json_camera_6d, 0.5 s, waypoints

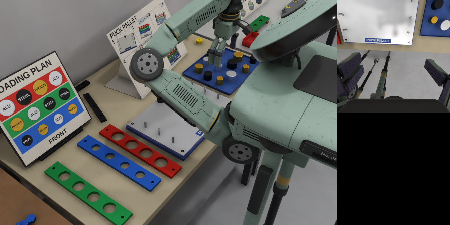R 191 -195 1298, -1 75 66, 57 -54 62, 120. Base. Camera 985, 1 -75 -66
{"arm": {"position": [0.191, -0.195, 1.298], "rotation": [-0.824, -0.382, 0.419, 0.567, -0.538, 0.624], "gripper": 0.120}, "base": [0.000, 0.000, 0.000]}

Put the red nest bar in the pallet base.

{"arm": {"position": [0.190, -0.195, 1.298], "rotation": [-0.824, -0.382, 0.419, 0.567, -0.538, 0.624], "gripper": 0.120}, "base": [0.026, 0.050, -0.030]}
